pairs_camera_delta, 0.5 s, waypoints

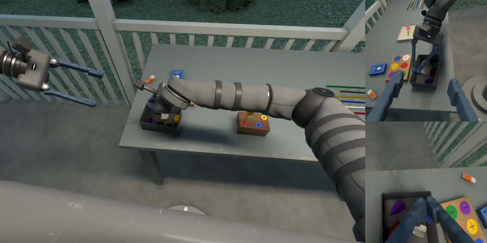R -125 -75 670, -47 2 88, 17 -98 11, 0. L -271 -102 505, 81 22 54, -9 96 -25, 82. Camera 615, 0 -56 -83

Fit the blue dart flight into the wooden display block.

R: position x=+18 y=-54 z=-35 rotation rx=-2.7 ry=-23.1 rz=+3.7 grip=+1 | L: position x=+56 y=-50 z=+52 rotation rx=-4.2 ry=+14.1 rz=-4.0 grip=-65
